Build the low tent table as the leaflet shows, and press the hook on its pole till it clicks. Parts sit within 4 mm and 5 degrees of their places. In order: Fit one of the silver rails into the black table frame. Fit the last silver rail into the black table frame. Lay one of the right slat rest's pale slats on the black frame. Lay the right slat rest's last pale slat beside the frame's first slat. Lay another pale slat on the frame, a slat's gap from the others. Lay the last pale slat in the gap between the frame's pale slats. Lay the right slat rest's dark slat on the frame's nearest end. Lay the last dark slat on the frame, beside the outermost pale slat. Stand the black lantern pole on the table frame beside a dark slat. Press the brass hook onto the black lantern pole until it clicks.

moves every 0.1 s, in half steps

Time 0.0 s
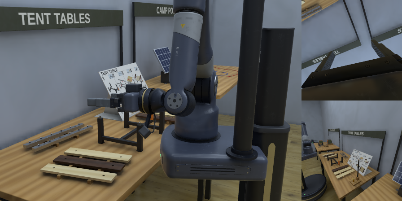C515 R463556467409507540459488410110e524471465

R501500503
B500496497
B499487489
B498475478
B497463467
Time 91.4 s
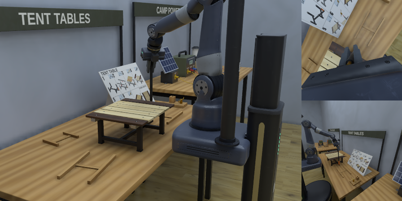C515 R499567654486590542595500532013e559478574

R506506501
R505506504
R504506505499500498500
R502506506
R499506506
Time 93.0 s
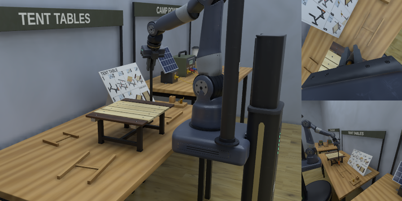C515 R499564654486590541595500532013e560478573

R531450478
R536448471
R533452474
R521470485
hold
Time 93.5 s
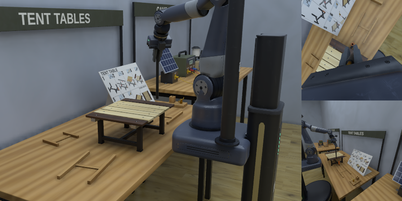C515 R507552648486590541595500532013e569479563

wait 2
R500500500
hold
R500500500
R500502500
hold
R500500500
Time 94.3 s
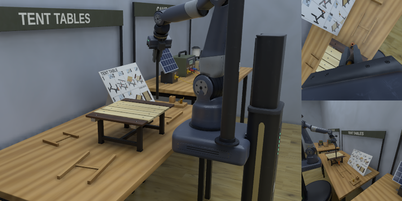C515 R507552648486590541595500532013e569479563

hold
hold
R480520517
R459540532
R459552532
R475550520
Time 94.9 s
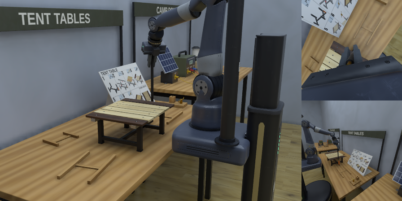C515 R500560653487590541595499532013e562478571

R490538510
R497524502
R502518499
R502520499
R502512499
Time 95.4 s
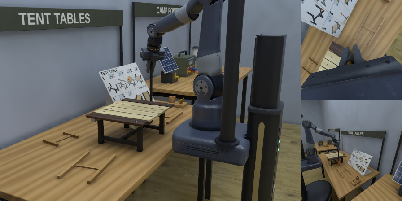C515 R499567654486590541595500532013e558478574

R500510500
hold
hold
R500508500
R498508501
R497508500
